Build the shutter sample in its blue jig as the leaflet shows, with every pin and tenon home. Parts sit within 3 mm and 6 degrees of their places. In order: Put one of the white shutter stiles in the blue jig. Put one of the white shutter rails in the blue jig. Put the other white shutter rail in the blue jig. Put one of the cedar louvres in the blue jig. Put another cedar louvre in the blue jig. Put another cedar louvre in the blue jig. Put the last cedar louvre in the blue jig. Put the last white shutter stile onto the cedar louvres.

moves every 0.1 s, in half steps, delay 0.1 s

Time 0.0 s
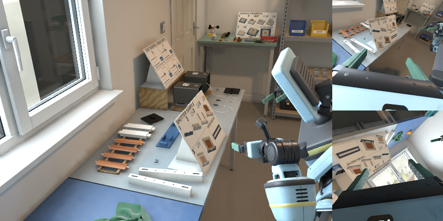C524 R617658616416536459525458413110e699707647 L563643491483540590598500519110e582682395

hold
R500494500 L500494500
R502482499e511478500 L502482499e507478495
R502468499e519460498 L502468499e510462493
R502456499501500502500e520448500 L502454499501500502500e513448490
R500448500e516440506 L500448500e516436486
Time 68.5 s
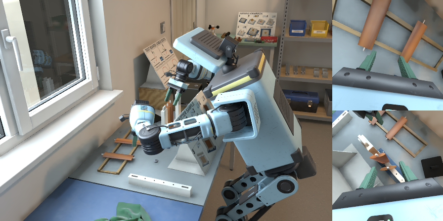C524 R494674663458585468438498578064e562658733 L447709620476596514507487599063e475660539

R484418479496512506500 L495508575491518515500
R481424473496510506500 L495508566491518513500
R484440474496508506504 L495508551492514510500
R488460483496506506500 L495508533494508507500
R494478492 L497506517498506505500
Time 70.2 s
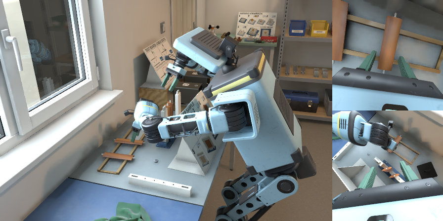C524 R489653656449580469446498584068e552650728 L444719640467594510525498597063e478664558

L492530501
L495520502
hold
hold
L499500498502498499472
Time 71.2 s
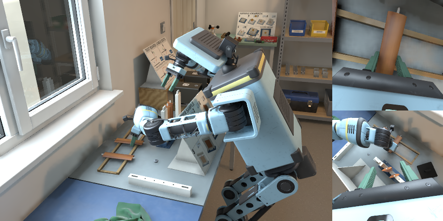C524 R489653656449580469446498584068e552650728 L443725640467594511525498597046e479666559

L502490499501498497500
L506476499503496492500
L515460500507490481500e492478488
L526450499513484470500
L535438499517478461500
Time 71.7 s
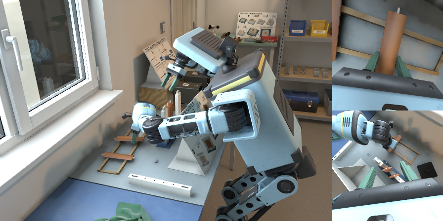C524 R489653656449580469446498584068e552650728 L447715640482597515514487598046e477662557

L540430501521474451500
L541422508523472445500
L538418511525472445500
R494498496502500505500 L535414515527472444500
R484494490505498511500 L532410516527474444500
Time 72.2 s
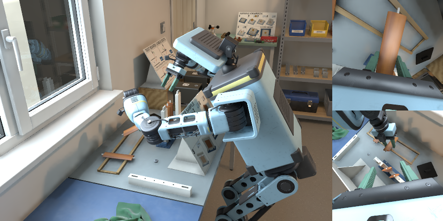C524 R489653656448580470446496584068e551650728 L456695642521591535480468593046e476661553

R470492478509494520500 L525410517528476446500
R459490473512490527500 L523414516528478446500e500504491
R455490470512488532500 L518426511524480452500
R457490469512488532500 L515438509521484460500
R470492478509492524500 L510460507514488472500
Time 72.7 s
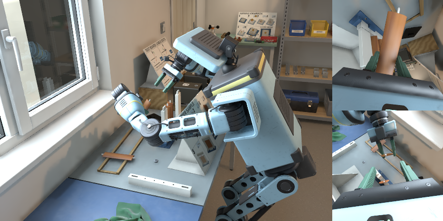C524 R478650648432568472442473577068e546651724 L462673645549563561447466578046e477663551

R483494488505496515500 L506478504508494483500
R493498494 L503490501505498491500
R499500498501500502500
L500500500
hold
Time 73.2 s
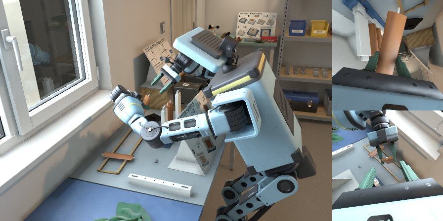C524 R476649647428564473443467575068e545651723 L463670645552556564442468575046e477665550

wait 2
R495504498
R489510496
R481518491
R473524488501500497500
R467530484
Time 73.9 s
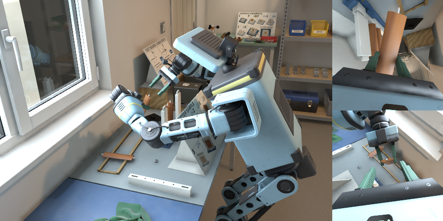C524 R472653645429565473442468575068e543653720 L463670645552556564442468575046e477665550

R461532483
R464532483
R470528487
R479520492
R487510495
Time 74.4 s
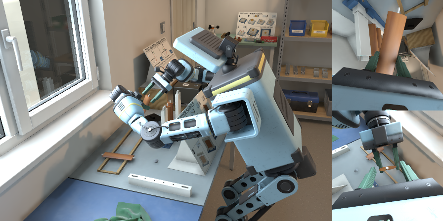C524 R463661641429565473442468575068e539657716 L463670645552556564442468575046e477665550

R495504498
hold
R500500500500500500467
hold
hold
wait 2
